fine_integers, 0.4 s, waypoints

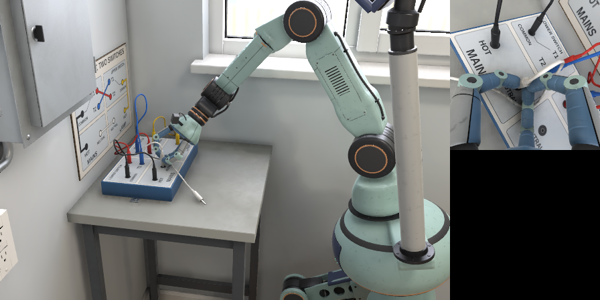R 548 -5 862, 56 47 -68, 61 -79 -3, 7, tips 0 -16 133, 8 7 130, -4 8 131. Base. Camera 167 1156 1465, 15 -89 -43, -99 -17 1
54788,-489,86249,-25072,-8388,-10718,720,0,-1555,13264,834,675,13026,-391,756,13067,0,0,0

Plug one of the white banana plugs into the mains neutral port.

54788,-489,86249,-25068,-8409,-10695,0,0,-1353,13065,981,577,12977,-793,659,12969,4,0,1
